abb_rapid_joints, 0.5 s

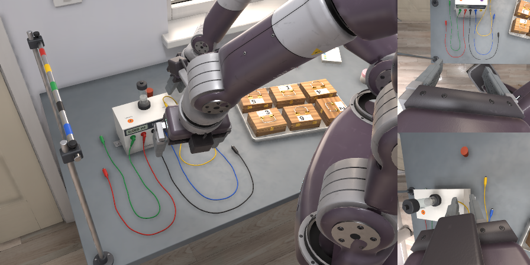R joints 2 59 -8 100 -14 2 42, 609 -205 142, 46 -2 -89, -44 -87 -21, 28. L joints 7 -7 5 138 37 31 97, 360 157 350, 34 -27 -90, -71 -70 -7, 94. Torso joints 739. Base. Camera 112 580 850, 34 -64 -69, -88 -47 1
T_ROB_R: MoveAbsJ [1.5,58.7,-8.2,99.9,-14.2,2.0,42.3], vmax, fine, tool0;
T_ROB_R: g_MoveTo 27.8;
T_ROB_L: MoveAbsJ [6.9,-7.4,5.1,137.6,36.5,30.9,97.3], vmax, fine, tool0;
T_ROB_L: g_MoveTo 94.0;
Set_torso [739.1];
Set_base [0.0,0.0,0.0];

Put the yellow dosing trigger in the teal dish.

T_ROB_R: MoveAbsJ [3.2,27.6,62.3,52.4,-36.5,4.1,59.7], vmax, fine, tool0;
T_ROB_L: MoveAbsJ [6.8,-1.4,-6.1,143.4,37.2,30.3,96.6], vmax, fine, tool0;
Set_base [0.0,-0.3,0.0];
